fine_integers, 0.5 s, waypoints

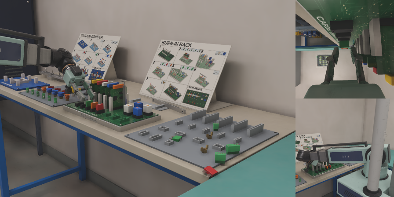R 566 26 68, 0 -82 -58, 100 -1 1, 35. Base. Camera -149 -1077 390, 67 70 -25, 73 -69 0
56615,2599,6782,16533,16349,-8503,3500,0,0,0

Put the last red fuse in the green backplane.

55512,-7940,9230,20951,12255,-5067,5100,-24,4,-1
